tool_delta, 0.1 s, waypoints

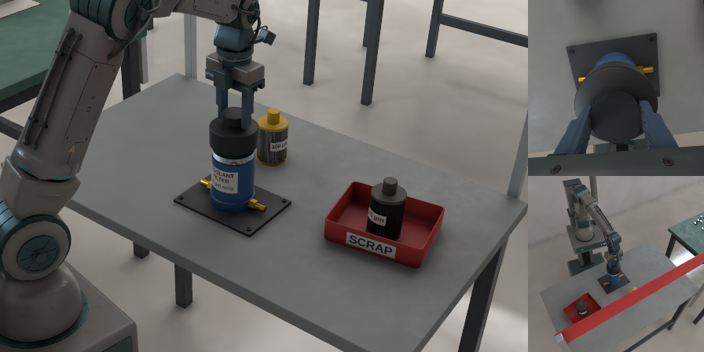R -31 752 1360, 1 100 0, 78 -1 -63, 50. Camera 959, 2 55 84, 100 -4 0

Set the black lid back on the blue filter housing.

R499500513500500500490
